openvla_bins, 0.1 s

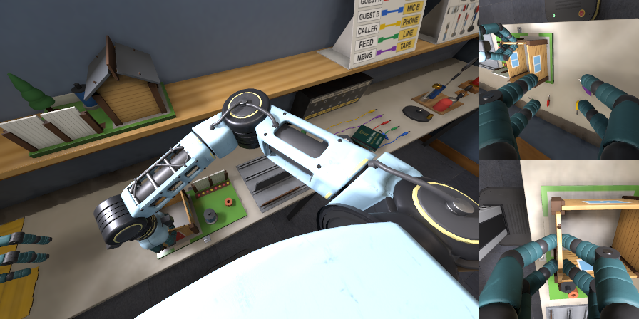R -220 226 483, -1 53 85, -44 -77 47, 0, tips 18 -7 130, 19 7 130, -19 8 130, -19 -7 130. L -455 214 350, 45 33 83, -78 60 18, 49, tips 19 33 131, 19 -33 131, -19 -33 131, -19 33 131. Base. Head -26 54. Camera 1412, 0 -58 -81

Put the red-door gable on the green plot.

128 128 128 128 128 128 1 128 128 128 128 128 128 128 128 128 128 128 128 128 128 128 128 128 128 114 128 128 128 128 128 128 128 128 128 128 128 128 128 128 128 128 128
